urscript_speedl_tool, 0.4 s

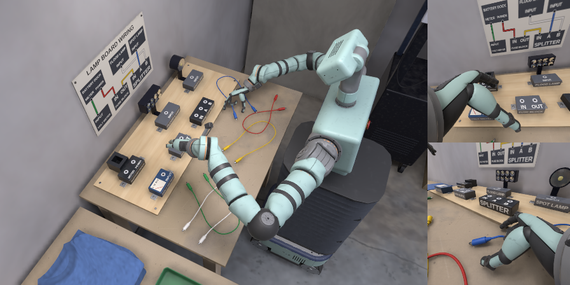R 93 1225 1051, -13 72 -68, -98 0 18, 48, tips 13 0 104, 12 85 103, 6 36 61. L -113 1040 727, 2 82 57, 100 0 -4, 81, tips 13 10 103, 18 -89 104, 3 -89 105. Base. Camera 2120, 0 82 58, 100 0 0

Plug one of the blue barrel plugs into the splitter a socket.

speedl(in_tool([0.037, -0.001, -0.067, 0.00, 0.00, 0.00]), a=5) # right
rq_move(102) # right
set_thumb([0.000, 0.000, 0.000]) # right
set_index([-0.001, -0.009, 0.003]) # right
set_middle([0.000, 0.000, 0.000]) # right
speedl(in_tool([0.000, 0.000, 0.000, 0.00, 0.00, 0.00]), a=5) # left
rq_move(0) # left
set_thumb([0.000, 0.000, 0.000]) # left
set_index([0.000, 0.000, 0.000]) # left
set_middle([0.000, 0.000, 0.000]) # left
set_base([0.000, 0.000, 0.000])
